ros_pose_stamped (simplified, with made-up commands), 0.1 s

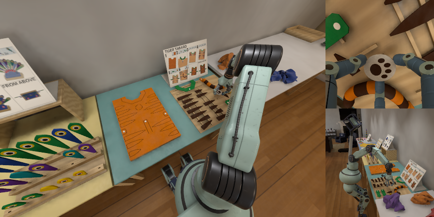R 354 -494 63, 1 -1 -100, 90 44 1, 49, tips 0 -33 147, 29 16 146, -27 16 146. Base. Head -28 55. Camera 38 176 692, 50 -27 -82, -47 -88 0
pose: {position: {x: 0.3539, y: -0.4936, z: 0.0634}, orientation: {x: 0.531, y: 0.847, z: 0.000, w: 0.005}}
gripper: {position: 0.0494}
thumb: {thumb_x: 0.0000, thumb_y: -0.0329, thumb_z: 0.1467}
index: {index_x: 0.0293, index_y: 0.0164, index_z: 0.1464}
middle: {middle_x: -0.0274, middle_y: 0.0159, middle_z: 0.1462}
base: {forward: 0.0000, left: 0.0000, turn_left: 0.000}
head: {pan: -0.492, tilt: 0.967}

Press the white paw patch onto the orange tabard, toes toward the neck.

pose: {position: {x: 0.3683, y: -0.4456, z: 0.0754}, orientation: {x: 0.567, y: 0.824, z: 0.004, w: 0.005}}
gripper: {position: 0.0346}
thumb: {thumb_x: 0.0000, thumb_y: -0.0262, thumb_z: 0.1445}
index: {index_x: 0.0228, index_y: 0.0129, index_z: 0.1449}
middle: {middle_x: -0.0214, middle_y: 0.0122, middle_z: 0.1442}
base: {forward: -0.0001, left: -0.0001, turn_left: 0.000}
